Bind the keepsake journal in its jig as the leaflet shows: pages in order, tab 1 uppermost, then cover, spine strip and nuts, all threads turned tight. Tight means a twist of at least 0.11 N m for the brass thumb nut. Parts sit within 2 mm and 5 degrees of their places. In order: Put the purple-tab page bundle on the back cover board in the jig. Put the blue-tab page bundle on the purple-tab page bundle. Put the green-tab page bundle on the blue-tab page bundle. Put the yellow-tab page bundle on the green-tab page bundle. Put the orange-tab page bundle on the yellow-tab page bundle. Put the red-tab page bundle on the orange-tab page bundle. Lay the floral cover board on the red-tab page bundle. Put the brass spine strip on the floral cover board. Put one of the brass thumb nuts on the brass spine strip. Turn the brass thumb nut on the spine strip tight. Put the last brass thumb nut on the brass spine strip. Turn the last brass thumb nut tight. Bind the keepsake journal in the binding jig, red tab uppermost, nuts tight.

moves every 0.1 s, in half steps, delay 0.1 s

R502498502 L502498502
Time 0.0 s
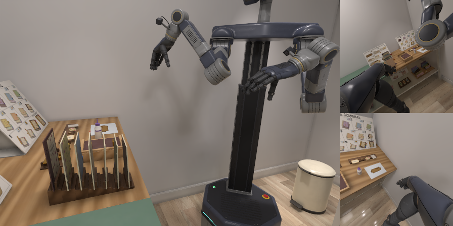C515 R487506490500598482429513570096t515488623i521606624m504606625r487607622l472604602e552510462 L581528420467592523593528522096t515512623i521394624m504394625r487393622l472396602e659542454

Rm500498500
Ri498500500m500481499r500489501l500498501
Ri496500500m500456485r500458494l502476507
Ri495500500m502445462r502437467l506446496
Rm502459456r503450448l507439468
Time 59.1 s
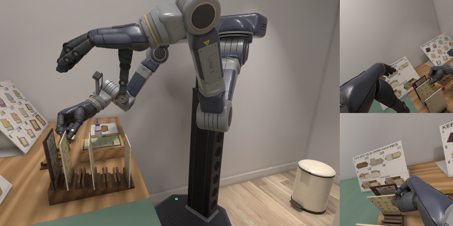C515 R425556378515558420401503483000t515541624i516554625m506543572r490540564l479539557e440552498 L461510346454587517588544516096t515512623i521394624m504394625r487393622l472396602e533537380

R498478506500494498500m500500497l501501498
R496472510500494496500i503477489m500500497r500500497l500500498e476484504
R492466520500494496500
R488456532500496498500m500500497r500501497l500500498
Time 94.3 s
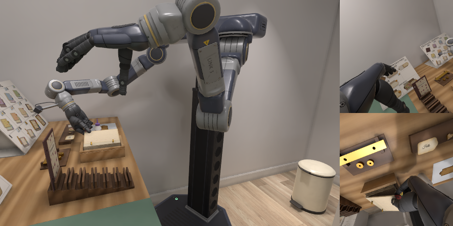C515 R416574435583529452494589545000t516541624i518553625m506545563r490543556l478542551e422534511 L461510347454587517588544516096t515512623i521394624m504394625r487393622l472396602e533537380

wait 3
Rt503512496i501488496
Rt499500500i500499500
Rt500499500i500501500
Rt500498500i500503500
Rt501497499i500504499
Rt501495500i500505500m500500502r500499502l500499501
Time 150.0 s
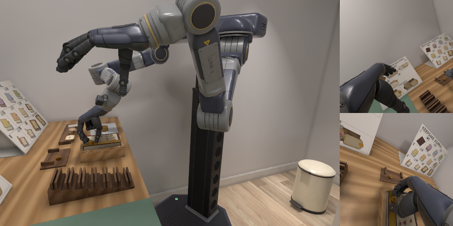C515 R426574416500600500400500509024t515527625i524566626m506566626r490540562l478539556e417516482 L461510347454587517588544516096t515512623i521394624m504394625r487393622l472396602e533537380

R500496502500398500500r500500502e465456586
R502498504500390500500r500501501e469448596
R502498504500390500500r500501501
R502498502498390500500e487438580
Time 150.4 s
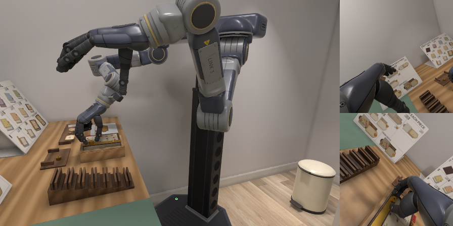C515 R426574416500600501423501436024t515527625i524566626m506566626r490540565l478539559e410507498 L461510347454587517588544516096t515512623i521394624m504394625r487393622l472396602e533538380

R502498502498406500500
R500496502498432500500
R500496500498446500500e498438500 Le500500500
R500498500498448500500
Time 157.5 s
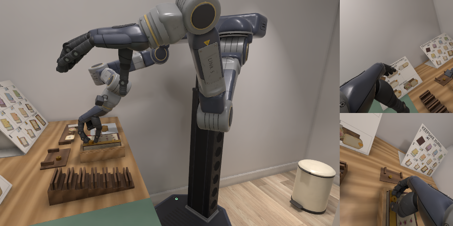C515 R426574416500600500401500510018t515530624i524562625m506563625r490542556l478541551e417516482 L461510347454587517588544516096t515512623i521394624m504394625r487393622l472396602e533537380

Ri499501500m500501500r500499505l501499504
hold
R500500502500482500500r500500502l500500502
R500498500500440500500r500500502e476476548
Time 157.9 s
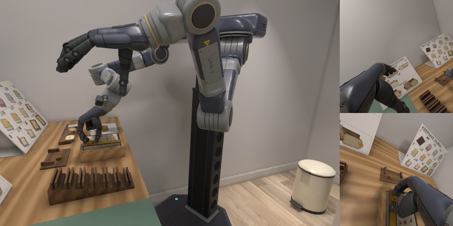C515 R426574416500600500400500508024t515527624i523566626m506567626r490540562l479540556e417516482 L461510346454587517588544516096t515512623i521394624m504394625r487393622l472396602e533537380

R500498500498406500500r500500502l500500502e465458578
R500498504498392500500r500500502l500500502
R500498504500388500500r500500502e475450600
R502496502500388502500e481438590
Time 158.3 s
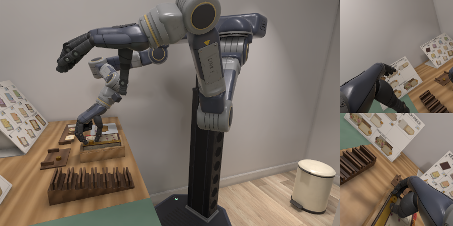C515 R425574416500600500412501452024t515527624i523566626m506567626r490540564l478540558e411509497 L461510347453587517588544516096t515512623i521394624m504394625r487393622l472396602e533537380

R502496502498398500500l501500501
R502496502498422500500e494434536
R500496500498440500500
R502498500500446500500
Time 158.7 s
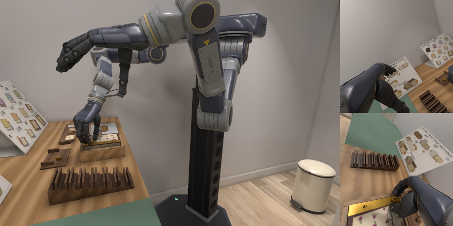C515 R426574417500600501467501406024t515527624i523566626m506567626r490540566l479539559e408495511 L461510347454587517588544516096t515512623i521394624m504394625r487393622l472396602e533537380

R500498500498450500500
R498496500498454500500e502470488
R498498500498456500500e500528510
R500498500500458500500
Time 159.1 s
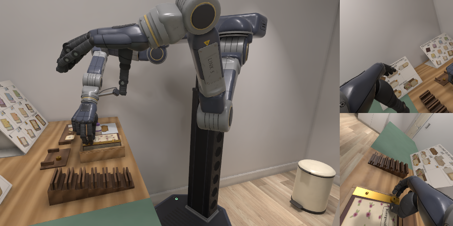C515 R425574416500600501509501400024t515527624i523566626m506567626r490540566l479539559e408484508 L461510347454587517588544516096t515512623i521394624m504394625r487393622l472396602e533537380

R502498502500458500500e502588528
R502498502500454500500e508598518
R502502502500436500500e516608496
R502502502500418502500
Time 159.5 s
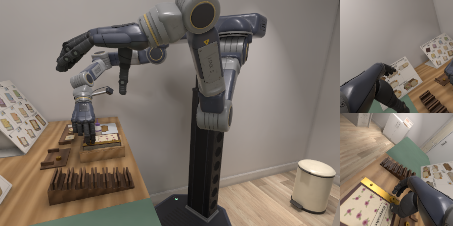C515 R425574416500600500543500410024t515527624i523566626m506567626r490540566l479539559e409501514 L461510347454587517588544516096t515512623i521394624m504394625r487393622l472396602e533537380

R502500502500404502500
R502498500502396502500
R504500500502390500500e511490384
R504500500500388502500
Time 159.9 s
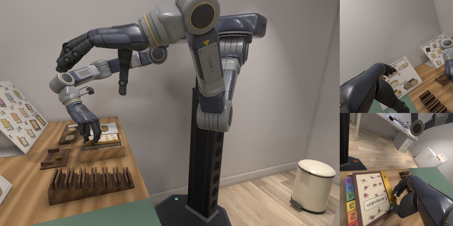C515 R425574416500600500592500461024t515527624i523566626m506567626r490540566l479539559e411512501 L461510347454587517588544516096t515512623i521394624m504394625r487393622l472396602e533537380

R502498500500390502500e529470378
R502498502502390502500
R502496500502418504500e535476414
R502496500502462504500
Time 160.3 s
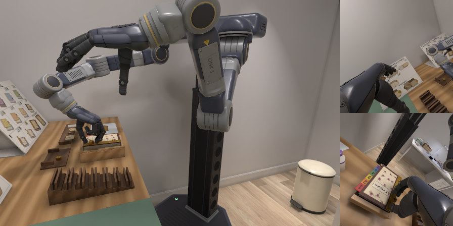C515 R426574416502600500592499540024t515527624i523566626m506567626r490540566l479539559e416507476 L461510346454587517588544516096t515512623i521394624m504394625r487393622l472396602e533537380

hold
R498500504500500502500
Rt500501500i500499500m500498500
Rt500505500i500495500m500494500
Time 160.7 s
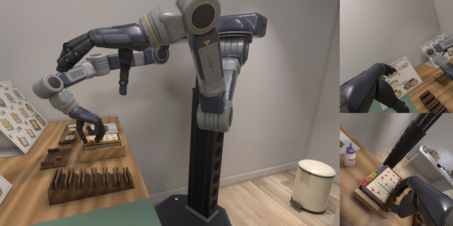C515 R426574416500600500588500548024t515527624i523566626m506567626r490540566l479539559e418505472 L461510347454587517588544516096t515512623i521394624m504394625r487393622l472396602e533537380

Ri500495500
Rt500504500i500494500m500494500
Rt500504500i500494500m500494500
Rt500499500i500494500m500494500
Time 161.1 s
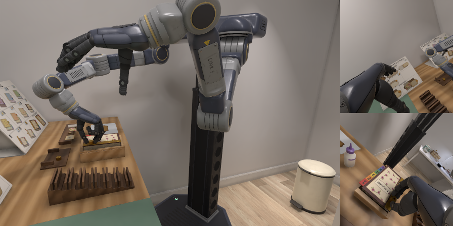C515 R426574416500600500588500548013t515531625i523560626m506560626r490540566l479539559e418505472 L461510346454587517588544516096t515512623i521394624m504394625r487393622l472396602e533537380

Rt500501499i500498499m500499499
R500498502t501508498i499496498m500497498r500500499l500500499
Rt502516496i499495498m500495497r500500497l500500497
Rt502519494i499492497m499492496
Rr500500497l501500497
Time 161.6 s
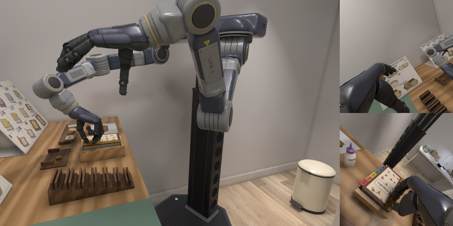C515 R425574416500600500588500548010t515533624i524558625m506558625r490540565l479540558e418505472 L461510346454587517588544516096t515512623i521394624m504394625r487393622l472396602e533537380

R502498504500528500500i498490497m499491496r500500497
R502498504500574500500l500500498e473514566
R500498504498602500500r500500497l500500498e463514596
R500498504498610498500
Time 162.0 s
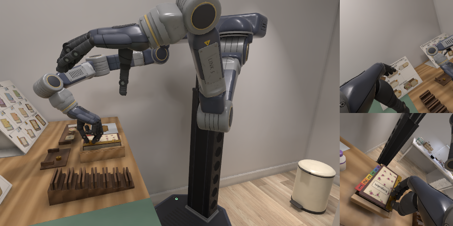C515 R425574416499600501597501524008t514534624i524558626m505557625r490540561l479540555e415507478 L461510346453587517588544516096t515512623i521394624m504394625r487393622l472396602e533537380

R500498504498610498500r500501497l500501498e479518614
R500498504498610498500
R500498502498604498500e493496596
R502498502498594500500i497489496r499501499l500501498
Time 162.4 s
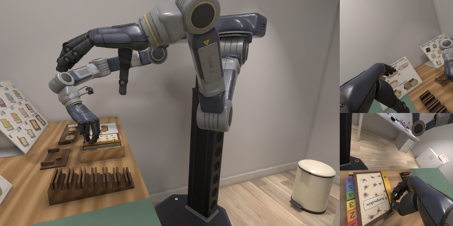C515 R425574416500600501584501445008t514535624i524558626m505557625r490540558l479540553e410510502 L461510347454587517588544516096t515512623i521394624m504394625r487393622l472396602e533537380

R502498502500584500500e492450546
R502498502498568500500
R502498500498554500500r500501499
R502498500498548500500e494444492
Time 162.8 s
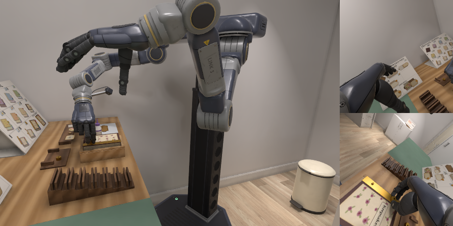C515 R425574416500600501535501406008t514535624i524558626m505557625r490541557l478541551e409501514 L461510347454587517588544516096t515512623i521394624m504394625r487393622l472396602e533537380

R502498500500546500500e494428478
R504498502500546498500
R506498502500548498500
R506498502500550498500e500528500 Le500500498
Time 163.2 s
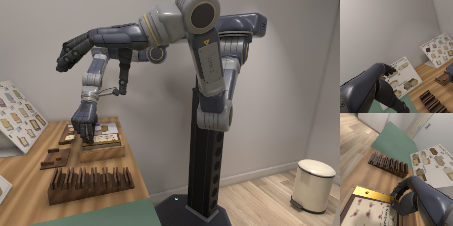C515 R425574416500600501500501400008t514535624i524558626m505556625r490542556l478541551e408489511 L461510347454587517588544516096t515512623i521394624m504394625r487393622l472396602e533537380

R502498502500552500500
R502498502500554500500
R502498502500574500500e506566472
R502500500500598500500e509564440
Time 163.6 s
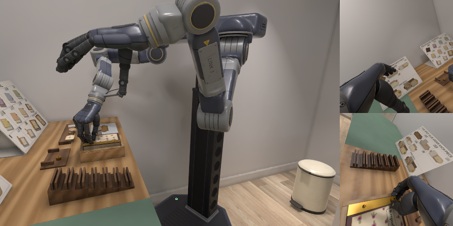C515 R425574416500600501463501407008t514535624i524558626m505556625r490542556l478541551e408498511 L461510347454587517588544516096t515512623i521394624m504394625r487393622l472396602e533537380

R502500500500608500500
R502498500500610500500e525558402
R500500502500612500500e533550396
R502500502502608500500
